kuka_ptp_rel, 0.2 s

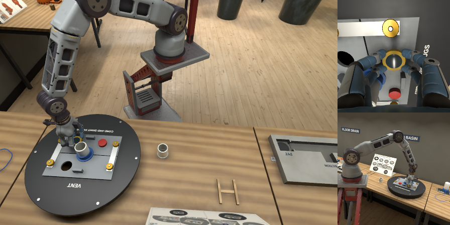R joints 74 59 87 0 33 140, 351 -603 83, 0 0 -100, -82 57 0, 30, tips 19 -22 146, 18 24 146, -18 23 146, -18 -23 146. Torso joints 564. Base. Camera 968 -509 836, -55 36 -75, 52 85 3

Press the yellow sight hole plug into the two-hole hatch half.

PTP_REL {A1 0.04, A2 0.00, A3 -0.05, A4 -0.14, A5 0.09, A6 0.31}
GRIP(29.3)
SET_thumb({thumb_x 1.5, thumb_y -22.6, thumb_z 8.3})
SET_index({index_x -1.0, index_y 31.6, index_z 13.5})
SET_middle({middle_x -1.0, middle_y 30.8, middle_z 13.5})
SET_ring({ring_x -1.0, ring_y -31.8, ring_z 13.6})
